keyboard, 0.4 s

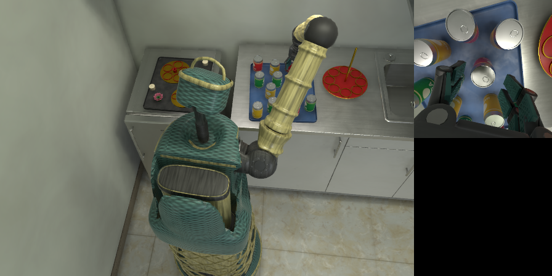R 357 1479 1394, 0 100 0, 82 0 -57, 72. Base. Camera 1602, -6 83 55, 100 8 0

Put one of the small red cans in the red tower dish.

> f30 s1 x40
